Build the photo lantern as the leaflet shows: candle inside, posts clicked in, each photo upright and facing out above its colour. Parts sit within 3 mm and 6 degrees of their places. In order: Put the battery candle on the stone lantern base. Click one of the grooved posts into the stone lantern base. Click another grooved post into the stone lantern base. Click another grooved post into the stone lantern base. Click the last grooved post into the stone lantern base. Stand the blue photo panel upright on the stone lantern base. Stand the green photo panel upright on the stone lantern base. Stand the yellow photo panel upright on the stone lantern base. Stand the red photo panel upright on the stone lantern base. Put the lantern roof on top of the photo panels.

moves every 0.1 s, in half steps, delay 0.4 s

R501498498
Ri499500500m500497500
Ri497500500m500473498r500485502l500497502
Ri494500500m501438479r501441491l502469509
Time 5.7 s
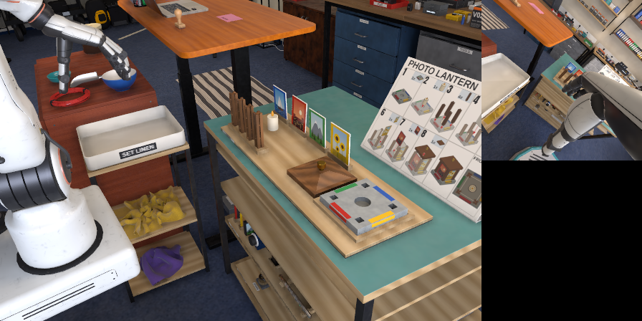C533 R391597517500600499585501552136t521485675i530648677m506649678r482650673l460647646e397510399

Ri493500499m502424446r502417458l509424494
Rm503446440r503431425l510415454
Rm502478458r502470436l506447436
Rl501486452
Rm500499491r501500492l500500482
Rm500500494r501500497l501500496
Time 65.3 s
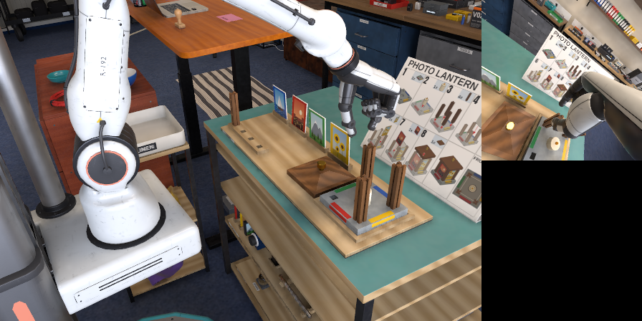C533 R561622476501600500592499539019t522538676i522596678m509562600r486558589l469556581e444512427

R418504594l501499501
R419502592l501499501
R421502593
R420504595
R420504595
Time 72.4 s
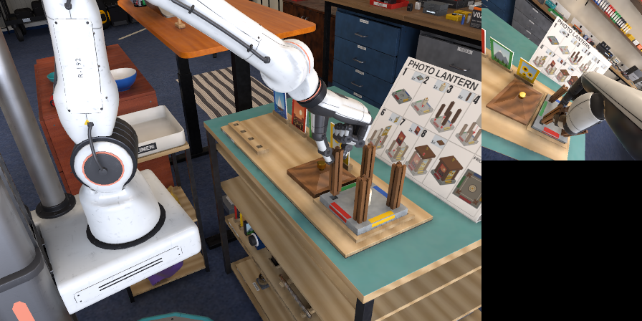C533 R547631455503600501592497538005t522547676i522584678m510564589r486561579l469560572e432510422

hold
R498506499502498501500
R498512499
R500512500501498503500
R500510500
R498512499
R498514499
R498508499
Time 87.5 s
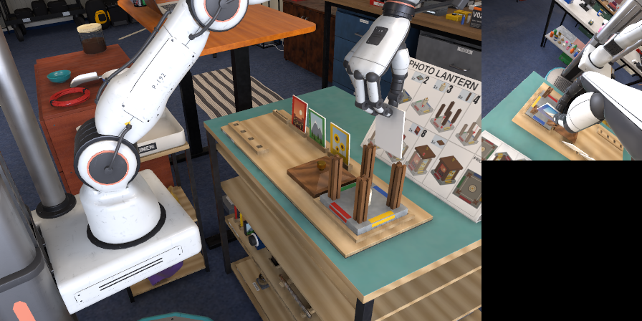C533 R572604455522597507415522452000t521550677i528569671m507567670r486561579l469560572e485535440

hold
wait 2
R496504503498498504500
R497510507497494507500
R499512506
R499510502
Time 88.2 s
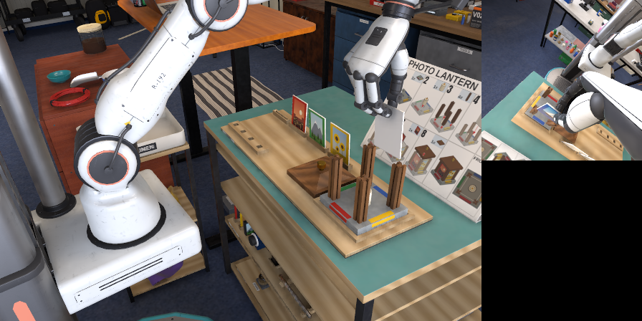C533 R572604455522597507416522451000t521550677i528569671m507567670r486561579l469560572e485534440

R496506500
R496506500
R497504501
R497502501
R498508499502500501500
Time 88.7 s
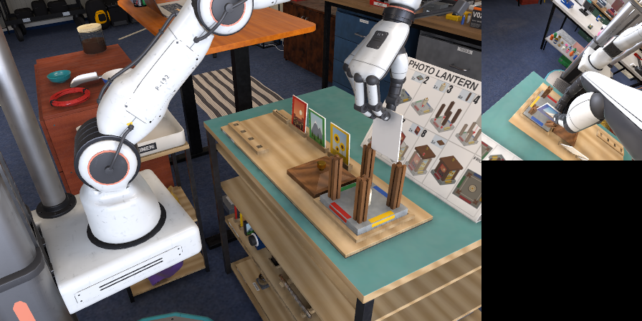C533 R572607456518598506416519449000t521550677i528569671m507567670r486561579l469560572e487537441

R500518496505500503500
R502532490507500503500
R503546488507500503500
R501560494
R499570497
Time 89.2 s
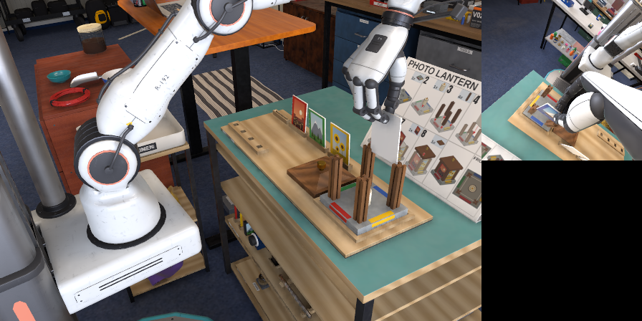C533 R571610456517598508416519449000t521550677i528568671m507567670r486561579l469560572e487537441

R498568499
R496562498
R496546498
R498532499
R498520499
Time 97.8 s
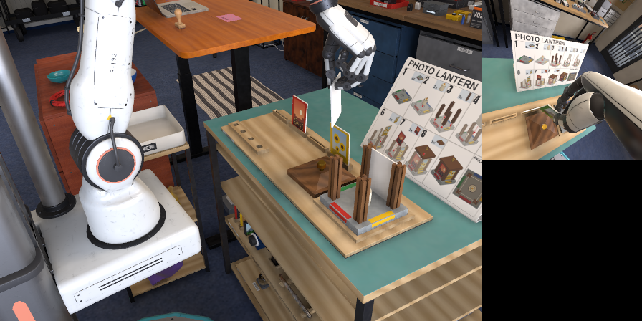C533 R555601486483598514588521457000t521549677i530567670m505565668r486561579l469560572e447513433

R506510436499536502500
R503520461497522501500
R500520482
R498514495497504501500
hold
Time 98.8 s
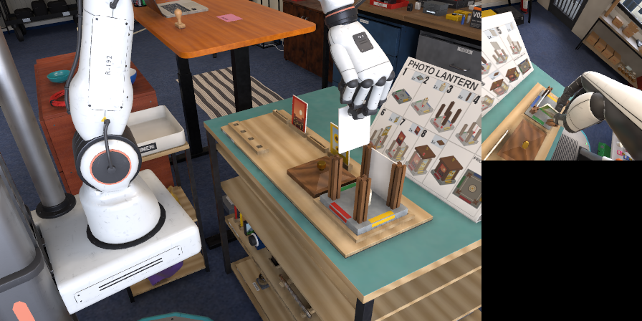C533 R558604458493597522548523416000t521549677i530567670m505565668r486561579l469560572e448513430

R502512496506496501500
R498508499
R498508499
R496506498
R495504497
R495502497
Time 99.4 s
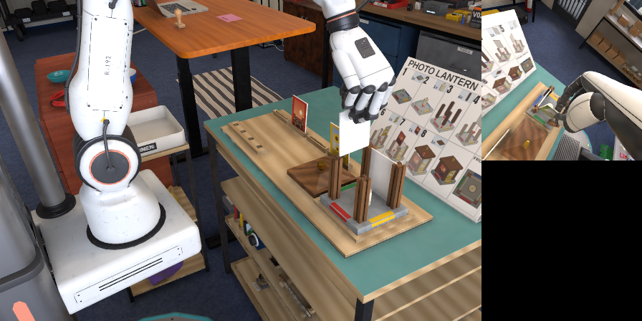C533 R558607458491596526551527418000t521549677i530567670m505565668r486561579l469560572e448513429

R498508499499500502500
R504518502498500504500
R507532503497500505500
R508546502497500505500
R504562500498500504500
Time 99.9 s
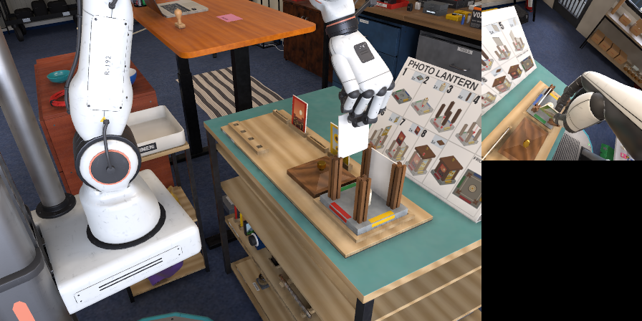C533 R557609458492596526551526418000t521549677i530567670m505565668r486561579l469560572e449513430

R500570500
R498570499
R498562499
R498548499
R498534499
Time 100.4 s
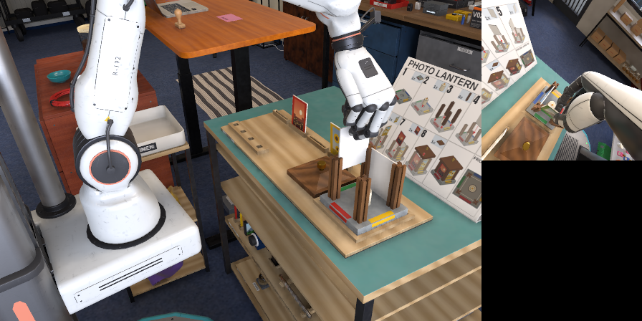C533 R559622459487596524549527417000t521549677i530567670m505565668r486561579l469560572e456516433

R498520499
R498512499
R498504499
hold
hold
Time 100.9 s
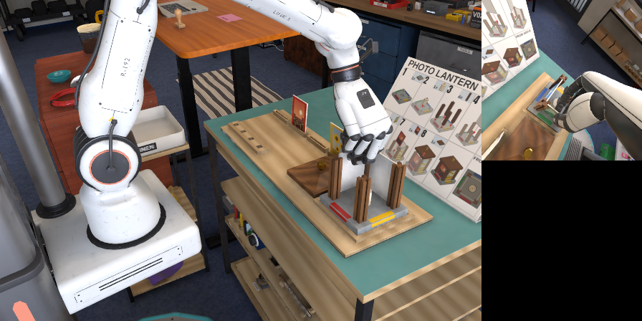C533 R559636459487596524549527417000t521549677i530567670m505565668r486561579l469560572e461518435

Rt502485500i501504503m500506504
Rt504485500m499509506
Rt506484500i501505503m499511507
Rt500483500i500503502m501502501
Rt497493500i499500501m502496497
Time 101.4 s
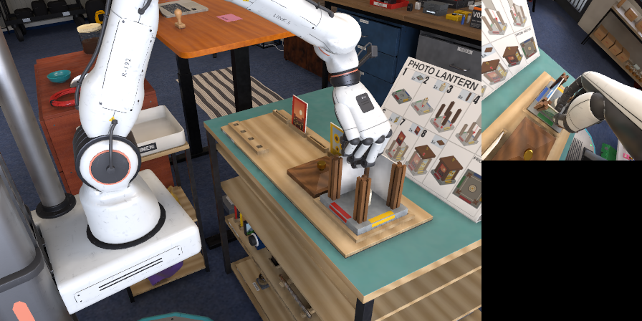C533 R559637459487596524550527417000t521547677i531567670m505565668r486561579l469560572e461518435

Rt496499499m502494496
Rt498504499i499498500
Ri499499500
Rt499502500
hold
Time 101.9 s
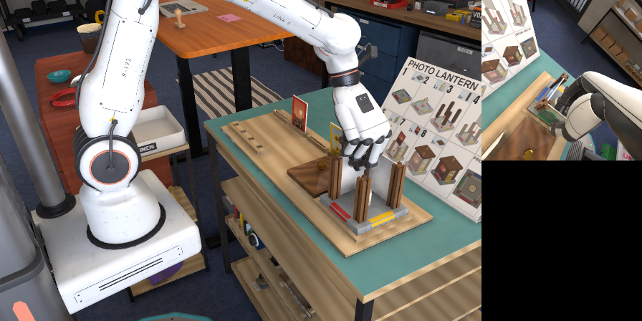C533 R559637459487596524550527417022t522527677i531571674m506570671r486561579l469560572e461518435

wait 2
R501476494
R503452493500498500500
R503432504500490500500
R500430518498480499500
R501458545496460498500
R504494568496440498500
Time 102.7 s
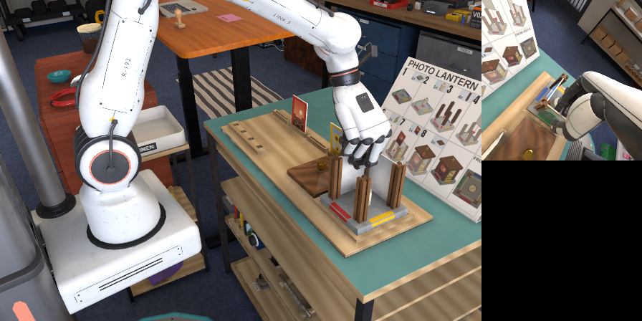C533 R559634458488596524550527417017t521531677i530570674m507569670r486561579l469560572e459517434

R507514580496430498500
R506516582499428497500
R503514583500428496500
R502514580500428496500
R502514580503430495500
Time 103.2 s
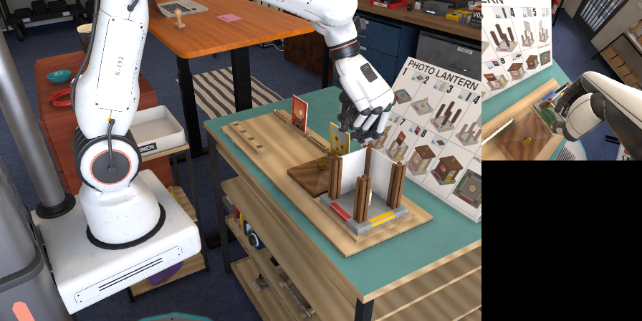C533 R560624469481597515576524440017t521531677i530570674m507569670r486561579l469560572e456516435

R502516580503428495500
R501514578503430495500
R500518575504434495500
R501534558506450496500
R503552537505468498500
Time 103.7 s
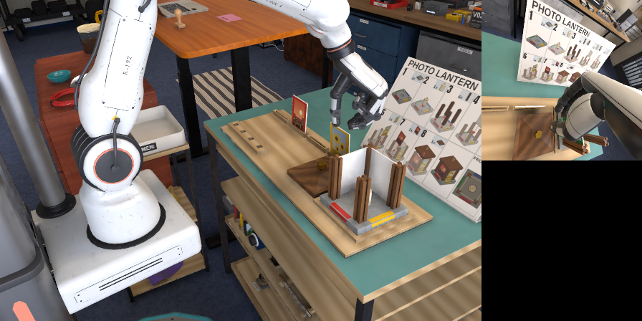C533 R562628491479598498598521502017t521531677i530570674m507569670r486561579l469560572e460519440

R502554514505484498500
R497546501
R494530495
R492516494
hold
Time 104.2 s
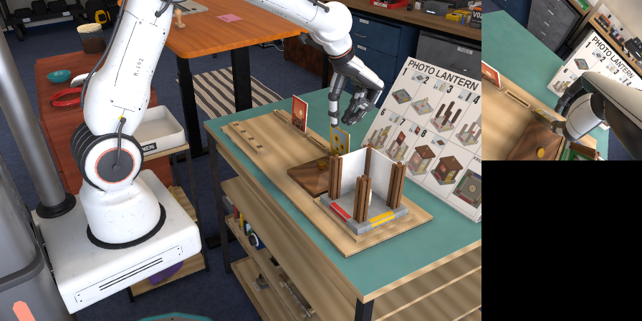C533 R563637506484598489586519547017t521531677i530570674m507569670r486561579l469560572e467524445

R497500496
hold
hold
Rt500515500i500495497m500497497
Rt499518499
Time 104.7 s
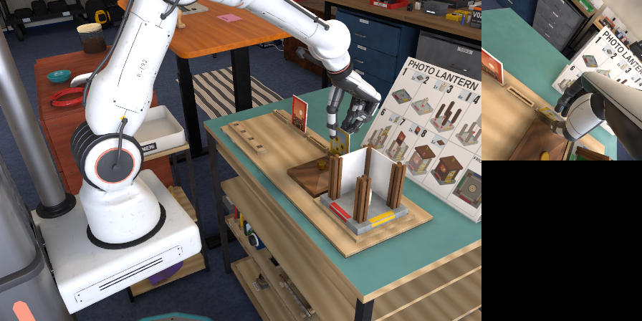C533 R562643506485598491586518548017t521531677i530570674m507569670r486561579l469560572e468524445

Rt500519498
Rt502520497i499498498
Rt502520496i499496497
Rt502520495i499494496
Rt501518495i499489494m500497499
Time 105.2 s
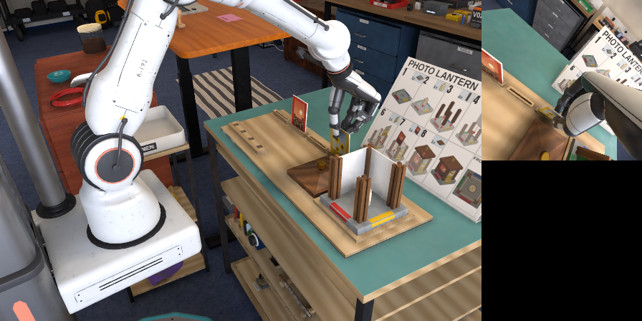C533 R562643506485598491586518548000t521546676i530567672m507566668r486561579l469560572e468524445

Ri499488493m500494498
Rm500492497
Ri500488494m501491496
hold
hold
R496484498t502519495i500496499m499499498
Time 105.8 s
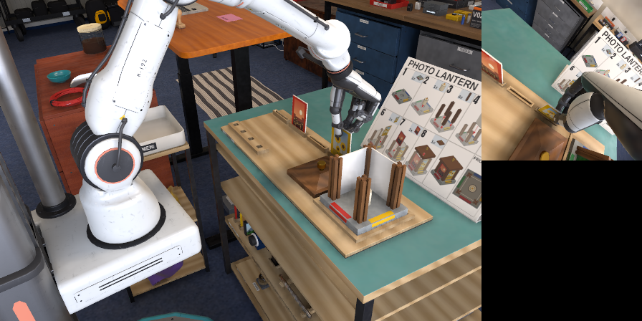C533 R562643506485598491586518548000t520550677i528568671m506567669r486561579l469560572e468524445

R496464498t501519494i500494498m499498497
R497444496t500519494i499491496
R499434493500496500500i498488493m499495495
R502428472499482502500t499518494i498488493m498492494
R503426451501466503500i500488493m498489493
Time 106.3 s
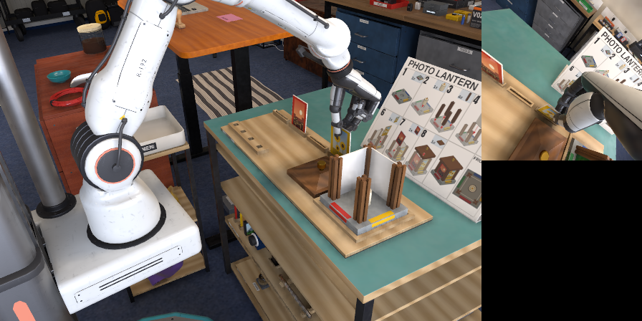C533 R562640506485598491586518548000t521550677i530568672m509568669r486561579l469560572e466523444

R505428438500458504500
R506428435500454504500
R506428430500452504500
R506426426500450504500
R506430421499446506500
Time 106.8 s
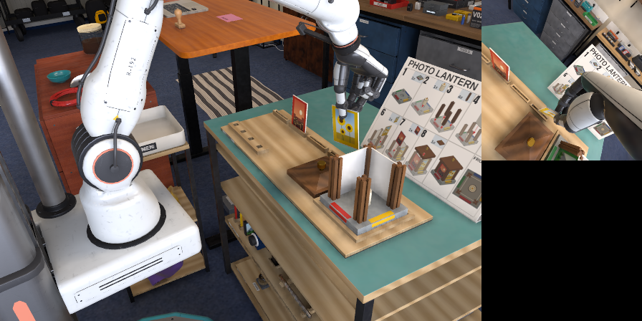C533 R563621497487598488574518565000t519548677i531564670m508567667r486561579l469560572e461519437

R508438417499444506500
R508454413497440505500
R507470410497438507500
R508486409497438507500
R508500407495436506500
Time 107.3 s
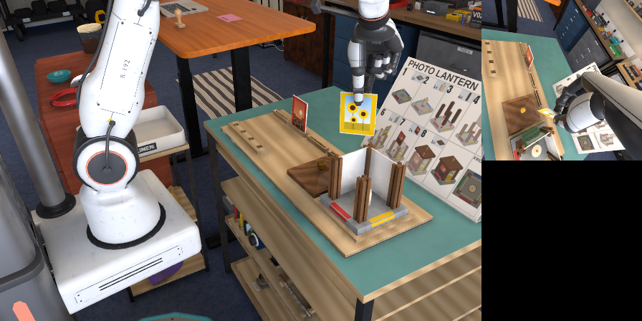C533 R565602476493598483533519592000t519547677i532564670m508566667r486561579l469560572e464519430

R508506409495438506500
R505508414495442506500
R504514431495454506500
R502522454496470505500
R501524478496484505500
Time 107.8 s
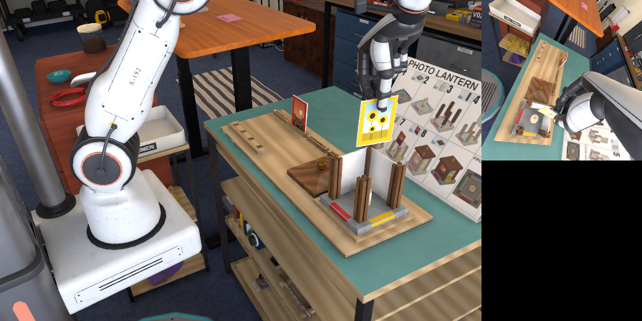C533 R568598452503598480475520595000t519547677i532564670m508566667r486561579l469560572e476525425

R500520491
R498512499
hold
hold
hold
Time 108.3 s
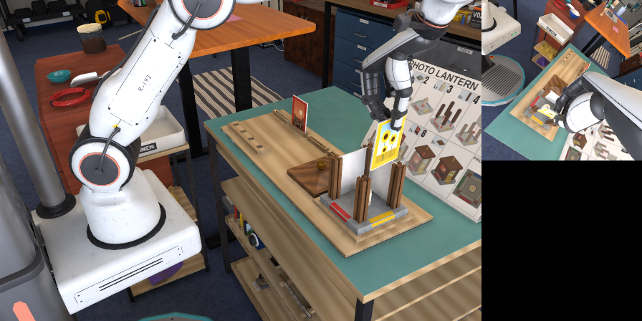C533 R569603441506598479451521585000t519547677i532564670m508566667r486561579l469560572e482530424

hold
hold
R496498500
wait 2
R497498501498502499500
R498504504496516500500
R497508505494526499500
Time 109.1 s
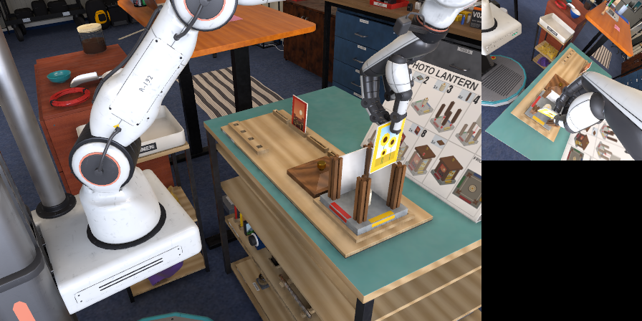C533 R568604441506598479451521585000t519547677i532564670m508566667r486561579l469560572e482530424

R498510504494520499500
R497508501
R498508499501500498500
R500504500
R500502500
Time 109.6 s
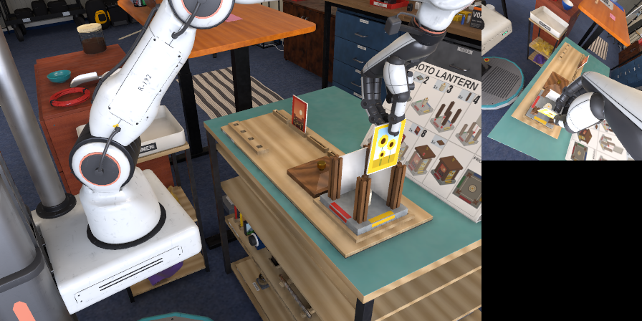C533 R568606442502596474463525589000t519547677i532564670m508566667r486561579l469560572e481529424

R502502501
R497508501502500496500
R492518498503500495500
R489530495503500495500
R489546495503500493500
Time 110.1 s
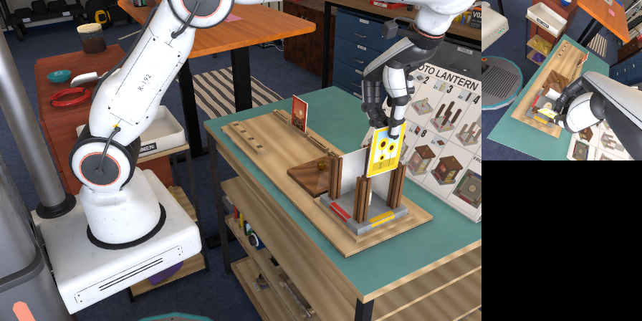C533 R569608442503597474463525589000t519547677i532564670m508566667r486561579l469560572e481529424

R493560497
R496568498
R498570499
R498564499
R497546501
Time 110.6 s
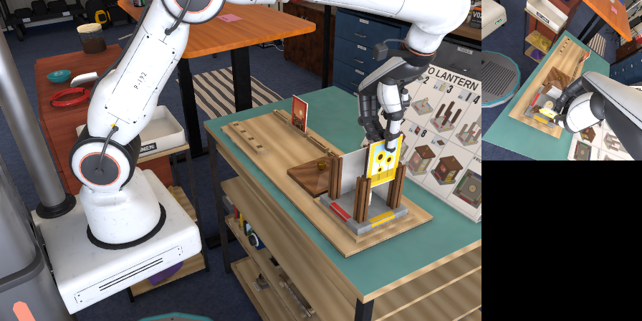C533 R567619441507597476465525590000t519547677i532564670m508566667r486561579l469560572e478527424

R496532498
R498520499
R498512499
R498506499
hold
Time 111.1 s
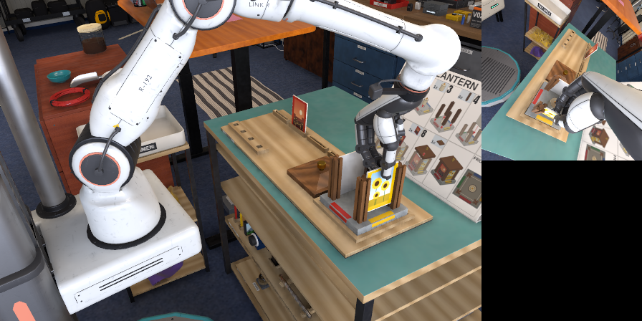C533 R567634441507597476465525590000t519547677i532564670m508566667r486561579l469560572e482529424

hold
Rt501492500i501504503m500504504
Rt506485500m500505505
Rt509484500i502505503m501507505
Rt503482500i502505503m500502502
Rt497491499i499503502m499498499
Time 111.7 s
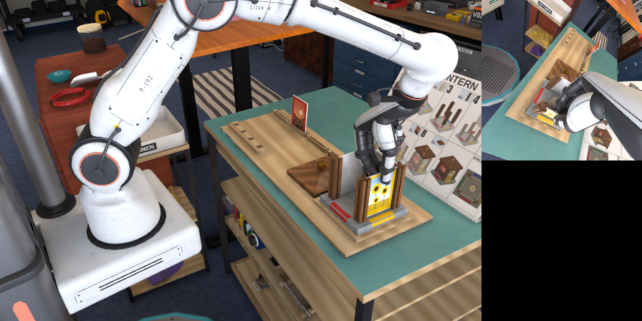C533 R567637441507597476465525590000t519547677i532564670m508566667r486561579l469560572e482530424

Rt495499499
Rt497504500i498499500
Rt499504500i498499500
hold
Ri498500500
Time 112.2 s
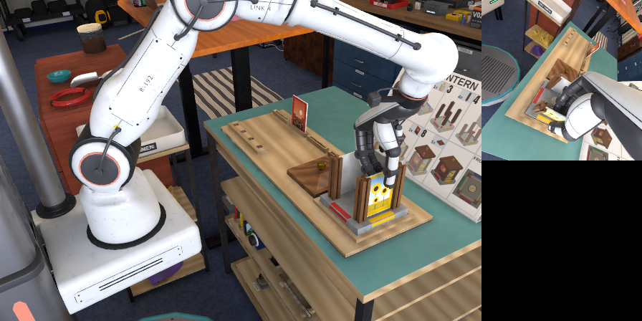C533 R567637441507597476465525590023t523526677i533571675m507570671r486561579l469560572e482530424

hold
hold
R496474505
R493450510
R492432518500504500500
R490430531500512500500
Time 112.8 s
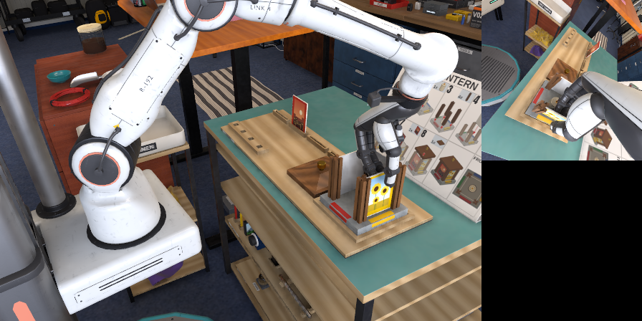C533 R567637441507597476465525590018t522530677i530570675m507569671r486561579l469560572e482530424

R486456564500522500500
R479490596500532500500
R477508611498538499500
R476508612499538497500
R474508612501538498500
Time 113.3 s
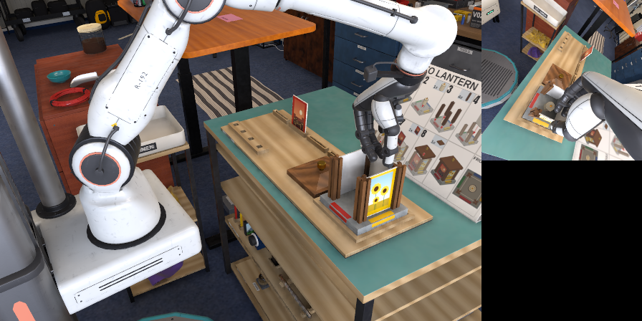C533 R566622447506597476471525592018t522530677i530570675m507569671r486561579l469560572e476525426

R474508612501538498500
R474510612502538496500
R474510612502538496500
R474510612502540496500
R477508611502538496500
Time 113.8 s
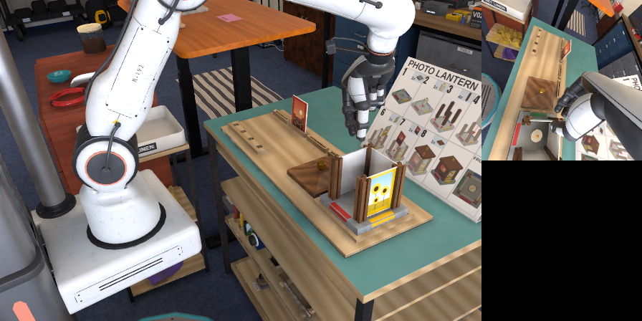C533 R560624477496596473504528596018t522530677i530570675m507569671r486561579l469560572e471523435

R475508610502538496500
R476510608501538498500
R475510610503538499500
R476510608504538497500
R476510608502538496500
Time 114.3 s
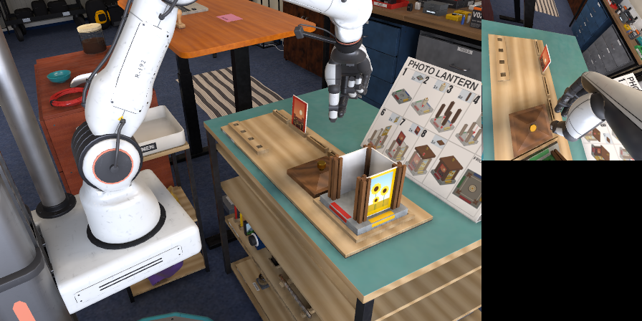C533 R553627507487596474539529587018t522530677i530570675m507569671r486561579l469560572e468524446

R476510608501538498500
R477510611501538498500
R477514606501536498500
R479530578501528498500
R483548550501520498500
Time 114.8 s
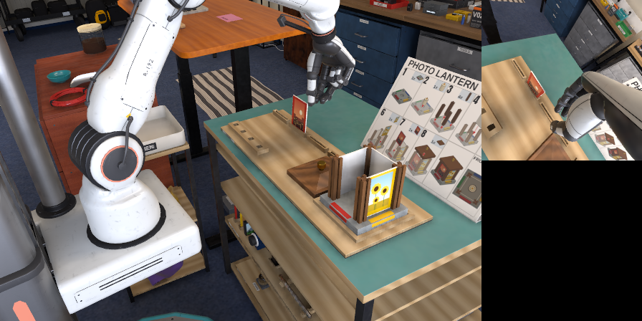C533 R547630538478595480568530567018t522530677i530570675m507569671r486561579l469560572e468531460

R490552522
R492544503
R493528492
R491512491
hold
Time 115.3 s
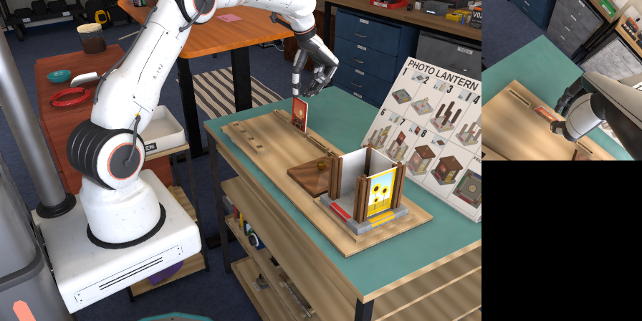C533 R542638560473595485583530547018t522530677i530570675m507569671r486561579l469560572e469541473

hold
hold
hold
hold
R500498496
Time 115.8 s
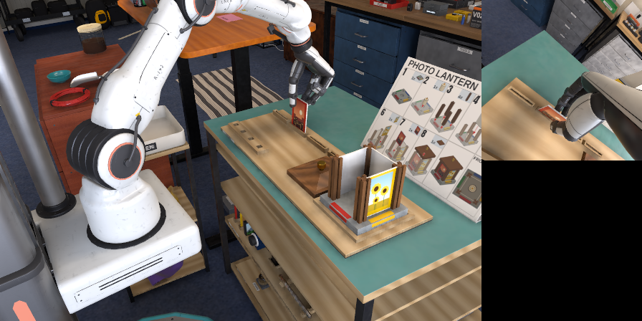C533 R540644559474596486583530547018t522530677i530570675m507569671r486561579l469560572e469540472

R501498494
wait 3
Rt498511502i500497498m500497497
Rt499518499
Rt500521498i499497498
Rt503524495i499497498
